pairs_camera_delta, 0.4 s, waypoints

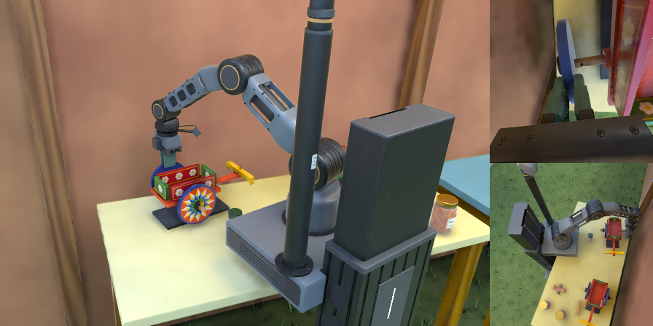R -256 -4 1561, -4 89 44, 58 39 -72, 11. Base. Camera 1585, 4 -90 -44

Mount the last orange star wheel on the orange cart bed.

position x=+5 y=+3 z=-8 grip=-11 | base forward=+0 left=+0 turn_left=+0.0
